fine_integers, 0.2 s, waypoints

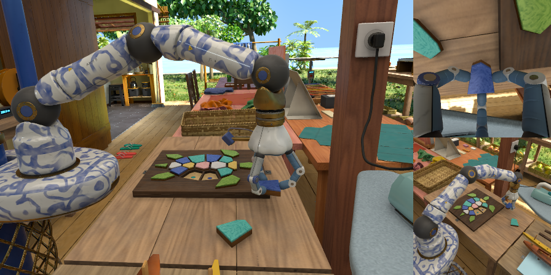R 654 -110 50, 2 0 -100, 61 79 1, 40, tips 0 -30 132, 24 13 132, -23 13 132. Base. Camera 578 -705 348, -10 95 -28, 100 9 -4
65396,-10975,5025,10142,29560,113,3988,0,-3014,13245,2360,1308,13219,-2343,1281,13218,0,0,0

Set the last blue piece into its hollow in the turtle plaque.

61796,-7582,6109,14824,27425,479,2538,0,-2734,13111,1764,1010,12926,-1796,1025,13009,0,-6,0
